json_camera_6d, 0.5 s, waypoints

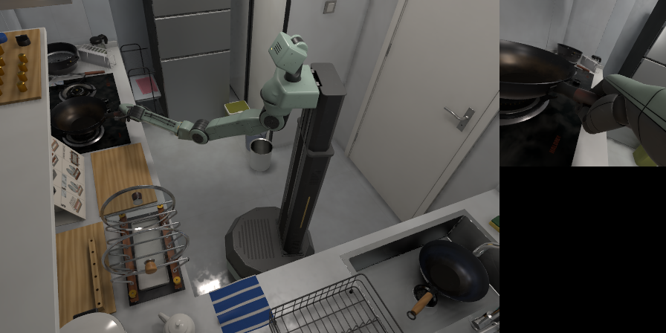R -717 -255 1973, -44 50 75, -33 -86 39, 0, tips 39 76 132, 27 83 151, 6 61 145, -16 61 141. Base. Camera 2198, 6 -68 -73
{"arm": {"position": [-0.717, -0.255, 1.973], "rotation": [-0.837, 0.077, -0.541, -0.330, -0.860, 0.388], "gripper": 0.000, "thumb": [0.039, 0.076, 0.132], "index": [0.027, 0.083, 0.151], "middle": [0.006, 0.061, 0.145], "ring": [-0.016, 0.061, 0.141]}, "base": [0.000, 0.000, 0.000]}

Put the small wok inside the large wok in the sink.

{"arm": {"position": [-0.717, -0.258, 1.970], "rotation": [-0.825, 0.057, -0.562, -0.316, -0.871, 0.375], "gripper": 0.000, "thumb": [0.043, 0.088, 0.124], "index": [0.029, 0.065, 0.146], "middle": [0.006, 0.042, 0.131], "ring": [-0.013, 0.041, 0.127]}, "base": [0.000, 0.000, 0.001]}
